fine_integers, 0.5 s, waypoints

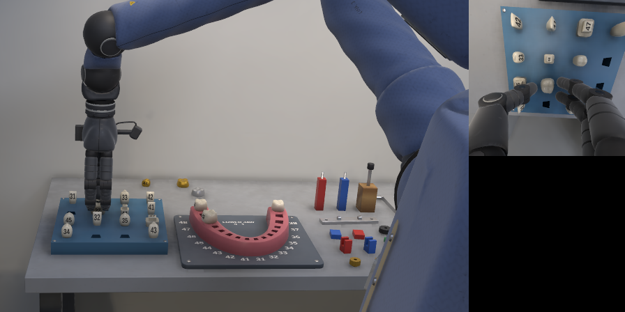R 774 -519 866, 1 -1 -100, -44 90 -1, 35, tips 0 -30 177, 15 28 178, -15 28 179. Base. Camera 94 777 1420, 27 -92 -30, -95 -31 7
77355,-51926,86558,-6999,30564,-122,3512,0,-2967,17666,1517,2753,17845,-1517,2836,17859,0,0,0

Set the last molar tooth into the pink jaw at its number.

77384,-51914,85098,-6997,30554,-121,3542,0,-2997,17660,1517,2764,17839,-1517,2846,17853,-6,3,-1
